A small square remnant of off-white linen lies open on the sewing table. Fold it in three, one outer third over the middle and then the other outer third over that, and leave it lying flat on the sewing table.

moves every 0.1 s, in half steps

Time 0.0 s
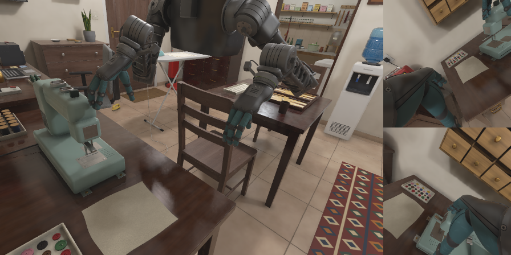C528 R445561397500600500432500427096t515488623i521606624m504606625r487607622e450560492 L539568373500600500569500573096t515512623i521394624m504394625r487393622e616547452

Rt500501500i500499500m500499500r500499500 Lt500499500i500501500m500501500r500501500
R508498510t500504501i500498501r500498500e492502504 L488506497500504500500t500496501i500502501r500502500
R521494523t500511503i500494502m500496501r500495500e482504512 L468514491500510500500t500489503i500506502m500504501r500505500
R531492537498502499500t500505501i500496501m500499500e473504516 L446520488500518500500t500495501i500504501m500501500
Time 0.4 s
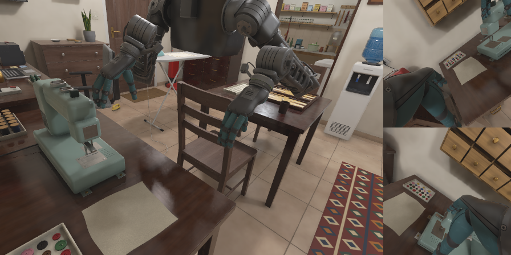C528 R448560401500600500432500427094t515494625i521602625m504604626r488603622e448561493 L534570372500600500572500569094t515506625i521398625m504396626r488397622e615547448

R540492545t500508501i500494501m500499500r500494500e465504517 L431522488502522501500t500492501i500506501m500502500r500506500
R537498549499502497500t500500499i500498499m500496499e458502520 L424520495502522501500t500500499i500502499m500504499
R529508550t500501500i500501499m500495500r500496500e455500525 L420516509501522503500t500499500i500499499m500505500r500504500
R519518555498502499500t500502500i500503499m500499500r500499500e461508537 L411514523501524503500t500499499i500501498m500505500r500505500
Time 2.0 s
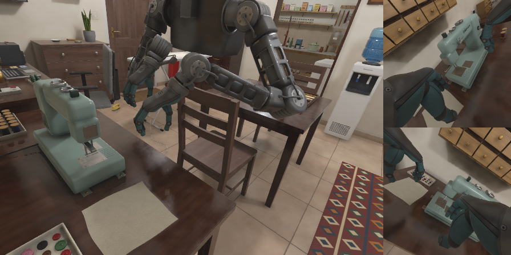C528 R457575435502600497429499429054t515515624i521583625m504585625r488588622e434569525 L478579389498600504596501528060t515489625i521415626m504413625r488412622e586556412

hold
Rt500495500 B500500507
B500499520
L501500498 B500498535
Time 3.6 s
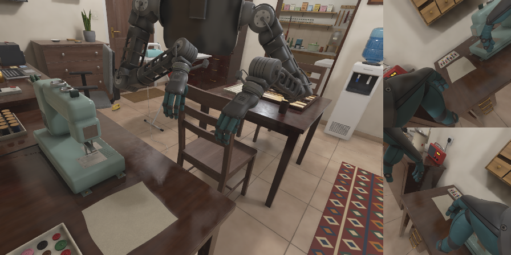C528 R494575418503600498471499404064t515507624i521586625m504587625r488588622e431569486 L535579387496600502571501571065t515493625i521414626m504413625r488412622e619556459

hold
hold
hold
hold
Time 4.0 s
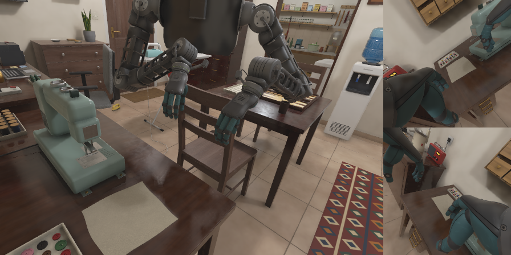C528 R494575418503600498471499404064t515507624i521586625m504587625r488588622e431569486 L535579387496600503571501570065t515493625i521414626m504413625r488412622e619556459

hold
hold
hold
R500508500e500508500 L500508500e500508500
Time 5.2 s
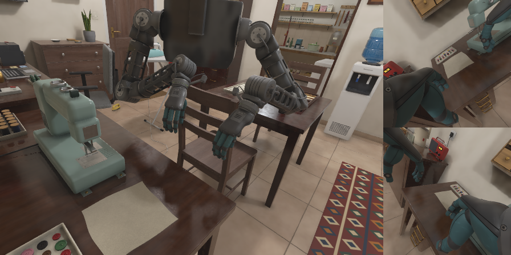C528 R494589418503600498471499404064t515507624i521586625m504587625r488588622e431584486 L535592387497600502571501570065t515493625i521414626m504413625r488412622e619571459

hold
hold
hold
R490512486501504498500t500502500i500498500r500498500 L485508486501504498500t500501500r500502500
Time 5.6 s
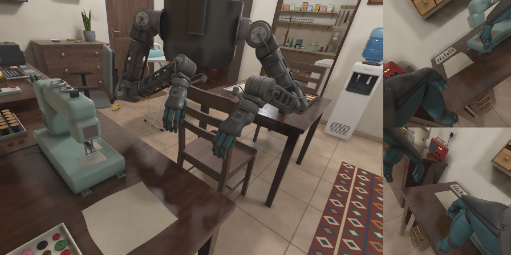C528 R494589418504600498471499404064t515507624i521586625m504587625r488588622e431583486 L535593387497600503571500570065t515493625i521414626m504413625r488413622e619570459

R482522469501506498500t500504500i500496500m500495500r500495500 L469518470501506498500t500494500i500503500m500502500r500505500
R470532451503510499500t500509500i500494500m500497500 L454526453501510498500t500497500i500504500m500505500
R463540440504512498500t500504500m500496500r500496500 L444532444504514498500t500492500r500505500
R458548429505514496500t500504500i500495500m500495500r500495500 L434538433504516498500t500497500i500504500m500505500r500505500
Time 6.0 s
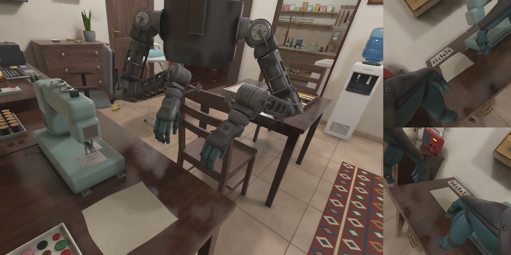C528 R487597407505600501464502407053t515514624i521581625m504583625r488582622e430583486 L524599377499600505577498564056t515488625i521417626m504418625r488418622e609573449

R452552423504518498500t500503500i500495500r500495500 L425542424504516498500t500492500i500505500m500505500r500505500
R451554422502518497500t500504500i500495500m500495500r500495500e496492481 L421544424505516496500t500497500m500505500r500505500
R451554422503516495500t500504500i500495500m500495500r500495500 L424544426503518495500t500492500i500505500m500505500r500505500
R452550428503516495500t500504500i500496500m500495500r500495500 L428542431502516497500t500496500i500505500m500505500r500505500
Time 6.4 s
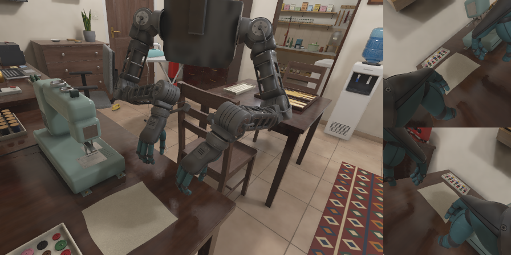C528 R476609390508600503452507413043t515517624i521574625m504576625r488576622e430581481 L507609361503600509584493553043t515482625i521423626m504424625r488424622e590572433

R460546438502514497500t500504500i500496500m500495500r500495500 L436536441501514498500t500496500i500506500m500505500r500505500
R470536451501512498500t500504500i500496500m500495500r500495500 L449528454501510498500t500496500i500506500m500505500r500505500
R477526466501508498500t500504500m500495500 L464522467501508498500t500496499i500503499m500501500
R486514481i500499500m500499500 L480512482t501486497i500508498m500504499
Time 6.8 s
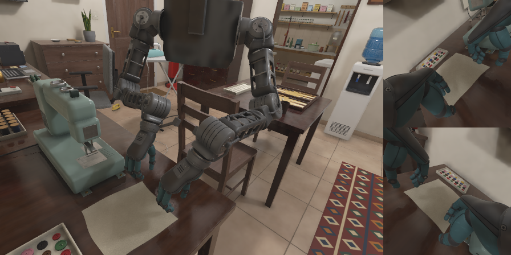C528 R469616381510599504446509417033t515522624i521570625m504570625r488571622e431580477 L497615352505599510588491547033t515477624i521429625m504428625r488430622e575568424

Rt501513497i500494499m500497499 Lt500494499i500504500m500502500
Rt500504499i500499500m500499500 Lt500489497i500507499m500504499
Rt501511497i500494499m500496499 Lt499506501i500497501m500500501
Rt499495502i500503501m500500501
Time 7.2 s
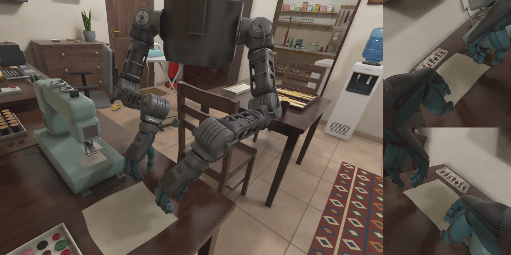C528 R469616381510599504446509417021t516531622i521566624m504568625r488570622e431580477 L497615352505599510588491547023t515470623i521433625m504431625r488430622e575568424

hold
R500500500t499493502 L501500498
Rm500501500
L499500497
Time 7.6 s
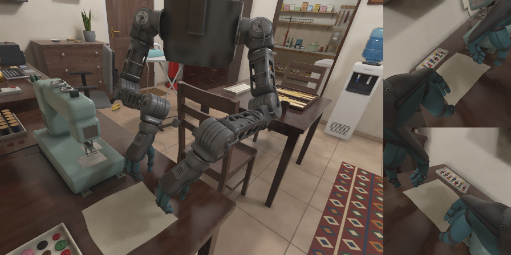C528 R469616381510599504446509416030t515525625i521570625m504569625r488570622e431580477 L497615351505599510588491547030t515475624i521430625m504430626r488430622e575568424

hold
hold
hold
R498514499 L500516500
R499530497 L501532498
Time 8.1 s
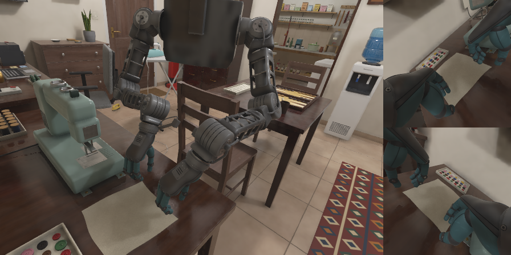C528 R469617380510599504446509417030t515524625i521570625m504570625r488570622e431580477 L497616351504599510588492547030t515476624i521430625m504430626r488430622e574568424

R500538500 L500538500
R500536500 L501536498
R500526500 L499528497
R501516498 L498518499
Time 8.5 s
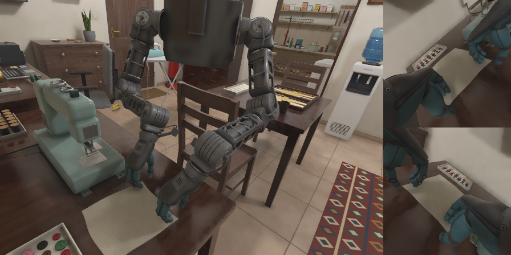C528 R469624380510599504446509416030t515524625i521570625m504570625r488570622e432581478 L498624351505599510588491547030t515476624i521430625m504430626r488430622e573569425

R500510500 L497510501
R500508500 L500508500
R499510502i501500500 L502506501
R501510503m500502501e494498498
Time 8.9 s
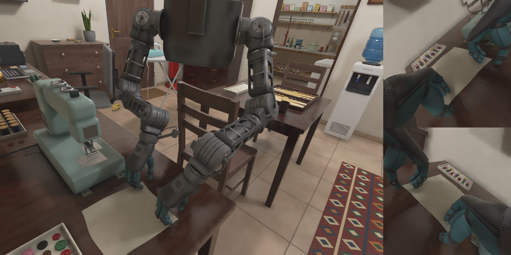C528 R469625380510599503446508416028t515524625i521568625m504568624r488570622e432581478 L497626351505599510588491547030t515476624i521430625m504430626r488430622e572569425

hold
Ri501502501m500503502 L500500500
Rm499504502
Ri500503501
Rm499505502
hold
Ri501504501m500506503 L502500501
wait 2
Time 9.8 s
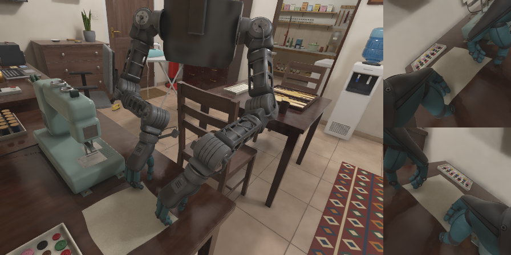C528 R469625380510599503446508416029t515524625i521569626m504568625r488570622e432580478 L497626351505599510588491547030t515476624i521430625m504430626r488430622e572569425

Rm500507502 L501502503
R501510503i501504500 L501506503
R501508503 L502506501
Rm499507503 L500506500
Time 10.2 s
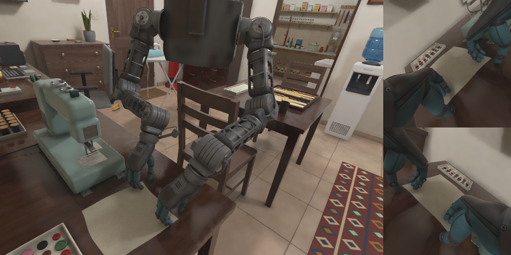C528 R469625380510599503446508416030t515524625i522570625m504569625r488570622e432580478 L497627351505599510588491547030t515476624i521430625m504430626r488430622e572569425

hold
Rm499507503 Lm499500500
hold
Lm499499500
Ri499500500m500508503
L502504501
Ri499499500 L502506501m500498500
L502508501
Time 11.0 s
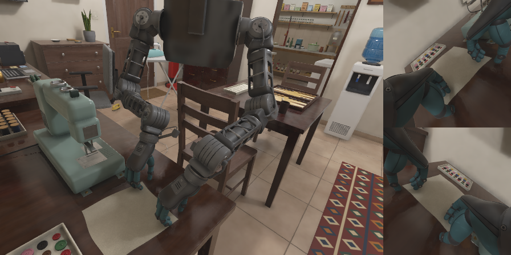C528 R469625380510599503446508416031t515524625i521571625m504569625r488570622e432580478 L497627351504599509588492547030t515476624i521431625m504431625r488430622e572569425

Ri500498500m500509503 L502510501
L503510502m500498501
hold
R499506504i500498500
Rm500509503 Li500498501m500497502
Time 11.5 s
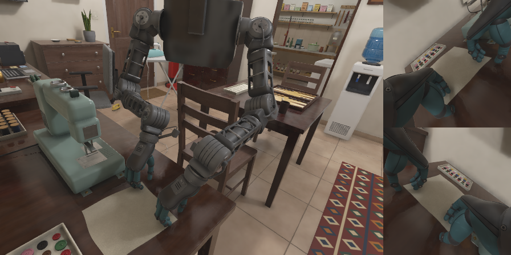C528 R469625380510599503446508416030t515524625i521569625m504570625r488570622e432580478 L497627351504600509588492547029t515476624i521432625m504431624r488430622e572569425

R499508504 L505510503
R505508511 L509510511
R512508518500500500500i500501500 L516510520i500497501
R520510528 L525512531501498498500i500498500m500497501
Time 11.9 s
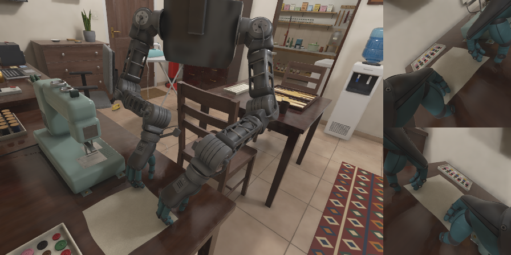C528 R470624381509600502445507416033t515524625i521569625m504575626r488570622e432581479 L498627352504600508588493547032t515476624i521429626m504429625r488430622e574570427

R528510538500498500500m501504502 L533512541500498500500
R536512547502496501500m501500501 L539514550500498500500m501499501
R539512554502496501500m500497501 L543514555500498500500i500501499
R541512558502498501500m500495500 L545514559502496501500m500501501
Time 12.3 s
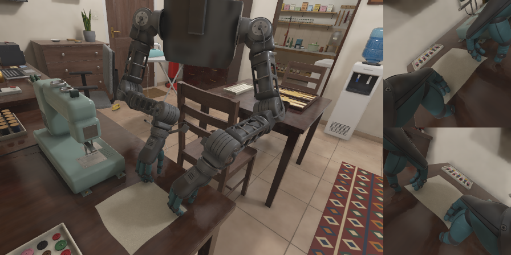C528 R477624389507600501447505415034t515524625i521570625m504576627r488570622e433583483 L506627361502600506587495549032t515476624i521429625m505429625r488430622e584574434

R543512559499498502500m500494500 L548514562502496501500i500502500
R544512560499496502500m500494499 L549514563500496500500
R544512560502496501500e505508525 L549514563500496500500
R543510559502496501500m500497500 L548514565502498501500m500500501
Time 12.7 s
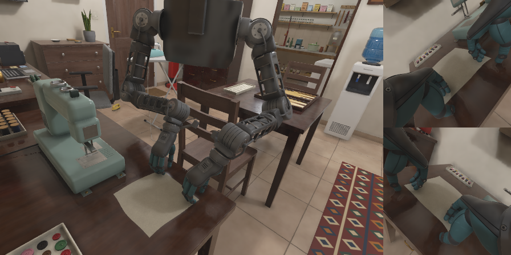C528 R486625400506600499449502414031t515524625i521570625m504570625r488570622e435585489 L515627372499600504586498552031t515476624i521430626m504430625r488430622e597577444

R544508557499496502500m500498500 L548514562502498501500
R542508556499498502500 L546514561500498500500m500501501e547500555
R540508552499498502500m499499500 L542514556500496500500
R532508545 L536514550
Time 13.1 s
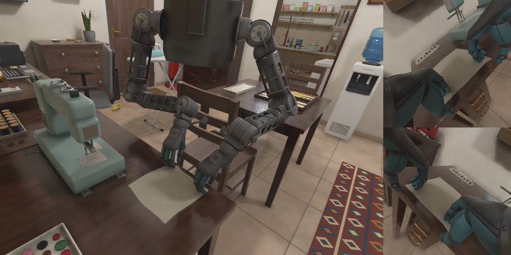C528 R495625410504600497451499413030t515524625i521570625m504568625r488570622e437587494 L524627383497600502584501554031t515476624i521430626m504430625r488430622e608576456

R529506540502498501500m499500501 L534514544503498499500
R524506533502496501500 L528514538503498499500
R518506527500498500500m500501501 L521514530i500501499
R510506518 L513514520
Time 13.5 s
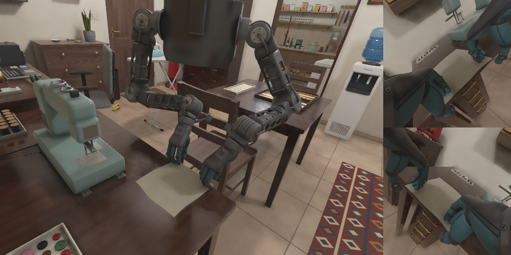C528 R499625415503600497452498412030t515524625i521570625m503569625r488570622e439588497 L528627388496600502584502554030t515476624i521431625m504430625r488430622e614574462

Rm501501501 Li500501500
hold
hold
R502512508486500515500m500501501 L505518511486500515500i500499500
R505518511469500530500e502500497 L506522516469502530500
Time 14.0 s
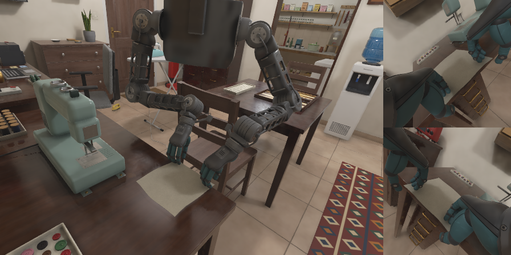C528 R499626415499600492452492412029t515524625i521570625m504567625r488570622e440588498 L528627388492600497584509554028t515476624i521433625m504433625r488430622e616574465

R507520514461500537500m500504501e504500493 L507522519465502535500m500497502e531486561
R503520509461500537500 L500522514464502536500m500498502e526484544
R500518507465500532500i500499500r500499500 L490518512465504535500m500499501r500501500e542464491
R499514504473500523500 L488514511475502527500r499500500e556436426
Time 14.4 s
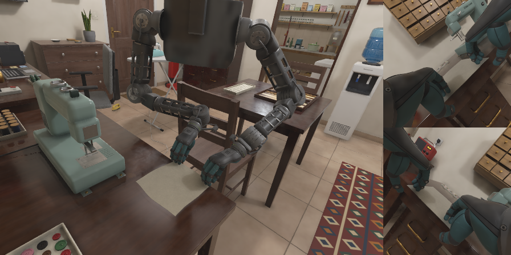C528 R499628416473590465459457420031t515524625i521571626m504571625r488570622e442588496 L528629390466589471577544546031t515476624i521430625m504430626r488430622e624568472

R500512500482500517500i500498500 L502514501485498516500r499500500e550426399
R498510499486500515500i500497500m500499501 L510514499487498513500i500501500
R497508501487500513500m500499500 L513514499488498511500
R498508503487500513500t500501500i500496500m500497500r500499500 L509514501487500513500t500499500i500502500m500503499r501501500
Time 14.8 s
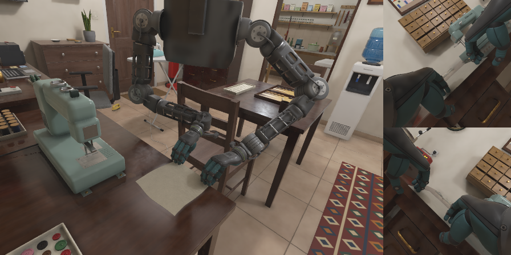C528 R499629416463581454465442426031t515524625i521570626m504571626r488569622e444588495 L529631389457581459571558540032t515476624i521429625m504428626r487430622e631556454

R498510503483500515500i500497500m500498499 L502514504486500515500t500497500i500502500r501505500
R497510501481500518500t500503500i500495499m500496499r500498500 L501514503482500517500t501493499i500505499m500505498
R497504498486500515500t500504499m500498499r500493500 L496508502487500513500t501491498i500507499
R497498498t501508498i500494498m500497499 L494502501t501492498m500505499r500502500
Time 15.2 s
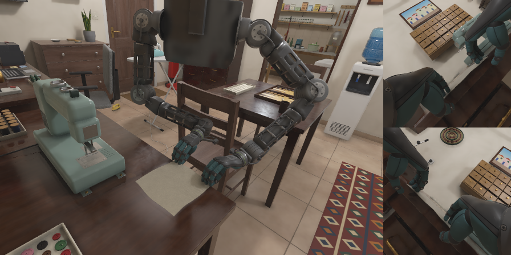C528 R499630415455570445473430434026t515527624i521568625m504567625r488567622e447588494 L529631389449570450563570533025t516470623i521429625m504431625r488435622e629557452

R495494497t501510497i500493498m500497499 L496498499i500506499
R496492495t501508498 L496494499t499506502i500500501m500500501
R498490496501502498500t499499501i500499501m500496500r500498500 L496492499501500498500t499503502i500504500m500504500r500504500
R498490496502500497500t499497503i500500502m500497501r500496500 L496490499502500497500t499502502m500504501r500505500
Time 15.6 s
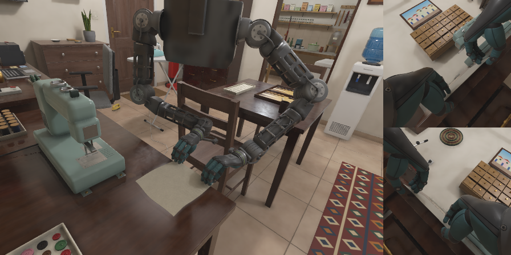C528 R498628414455570445472430434012t516535622i521561624m504564624r488562622e446588493 L528630388449570450564570533022t515470624i521433626m504434625r488437622e630557452

R499490494504500498500t499497502m500497501r500495500 L495488497t500497501i500506500m500505500r500505500
R497490493504500498500t500502501i500496501m500496501r500495500 L495490497504500498500t500496500i500504500m500505500r500505500
R499492494502500497500t500505500i500494500m500495500r500495500 L494492498504500498500t500495500i500504500m500505500r500505500
R498494496502500497500t500505500i500493500m500495500r500495500 L496494499502500497500t500495500i500505500m500505500r500505500
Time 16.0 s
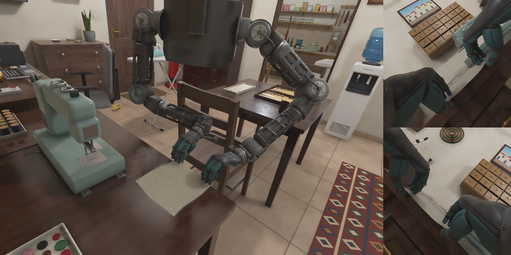C528 R498626413456572447471432432010t515534625i521559626m504559626r488556622e445588493 L527628388450572452565568535012t515466624i521439625m504441625r488443622e630556452

Rt500505500i500493500m500494500r500495500 L498496499t500495500i500505500m500505500r500505500
Rt500505500i500493500m500495500r500495500 Lt500495500i500505500m500505500r500505500
R498494499509500494500t500505500i500493499m500495500r500495500 L498494496507500493500t500495500i500505500m500505500r500505500e505492496
R498486496517500485500t500505500i500493498m500494500r500496500 L496486495517500485500t500495500i500506500m500505500r500505500
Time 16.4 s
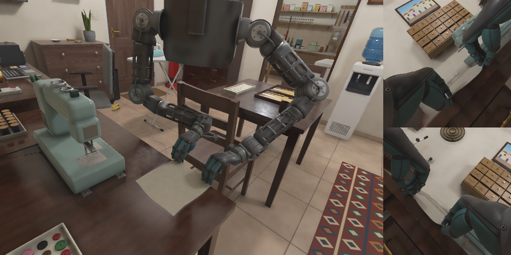C528 R498625413458575449469435430000t515538625i521553626m504553626r488550622e444588493 L526627388453575454567565536002t515462625i521443626m504447626r488449622e631556452

R494482494519500482500t500507499m500494499 L492478495520502484500t500493500i500507500m500506500e507498514
R493486496517500485500t500504499i499496499m500498499 L489478498515502488500t500493499i500508499m500505500e505486489
R495490497514500490500t500510497i499493498m500498498 L491484499511502491500t500493499m500502500e506466458
R496490492511500491500t501514495i499490496m500497497 L496488495511502491500t500491497i499507497m500503498e505458446
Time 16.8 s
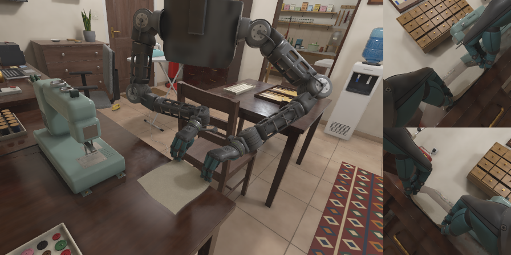C528 R497623413467585459463449423000t515538626i521552626m504551626r488547622e441587494 L525624387461585464573553543000t515460626i522447626m504451626r488453622e632552449

R496490492511500491500t501517494i499489496m500496498 L499490494511500491500t500486496i499509497m501504498e501458448
R496490495511500491500 L496492495511500491500t501481494i498512496m501506498e497460450
R495490497511500491500 L495492497511500491500m501505498e495460453
R493492496511500491500 L496490495511500491500e492460454
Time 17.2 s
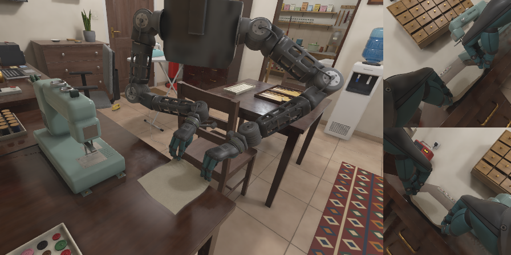C528 R496620411474591466459458419000t515539625i522551626m504551626r488547622e440587494 L524622386467590471577543547000t515459626i521447626m504453626r488453622e632543438

R493492493509500489500 L496492492512500489500e490464457
R493492493510500492500 L494494491511500491500e487464458
R493492493510500492500 L491494496511500491500e481456449
R494492491511500491500 L493492496511500491500e474444442
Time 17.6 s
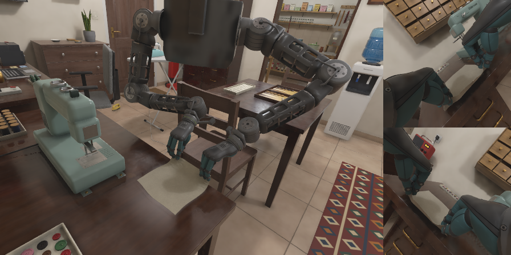C528 R495619410480594473456467416000t515539625i522551626m504551626r488547622e439587494 L523621385474594479580533550000t515459626i521447626m504453626r488453622e628535429

R492492490511500491500 L491494496512500489500e465432434
R493492493508500491500 L498494492512500489500e457422434
R493496496506500494500 L505496492507500493500
R498498499
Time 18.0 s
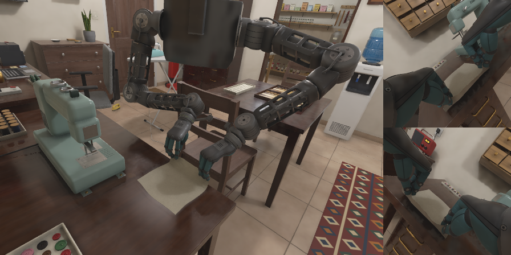C528 R493617409486597480455476414000t514539625i522551626m504551626r488547622e438587494 L522619383480597485581525552000t515459626i521447626m504453626r488453622e622522417

hold
hold
hold
L501500496506510502500e493490493
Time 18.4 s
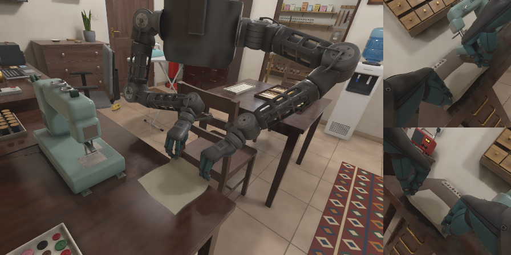C528 R494617409487597480454476414000t514539625i522551626m504551626r488547622e438587494 L523619384480597485582525552000t515459626i521447626m504452626r488453622e622522417

L503502495513520506500
L506500494516524508500
L508500496518524509500
L506500494516524508500e507526512
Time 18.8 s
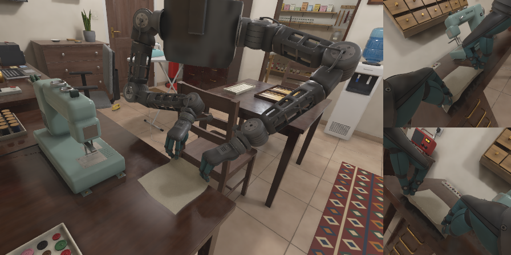C528 R494617409487597480454476414000t514539625i522551626m504551626r488547622e438587494 L523619383473596500588524542000t515458626i521446627m504452626r488453622e622521417

L506502494513520509500e510538518
L505502496509512504500e507528514
L504500498
hold
